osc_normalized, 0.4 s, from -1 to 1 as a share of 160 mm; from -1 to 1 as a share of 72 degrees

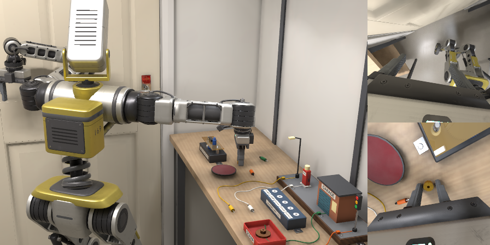R 391 -460 16, 0 1 -100, 95 32 0, 34. L 169 384 245, 0 0 -100, 0 -100 0, 110. Base. Camera -1456 -842 846, 89 30 -34, 32 -95 1

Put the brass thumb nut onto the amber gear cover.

[0.001, 0.001, -0.010, -0.003, -0.001, 0.000, 0.38, 0.000, 0.000, 0.000, 0.000, 0.000, 0.000, -1.00, 0.000, 0.000, 0.000]
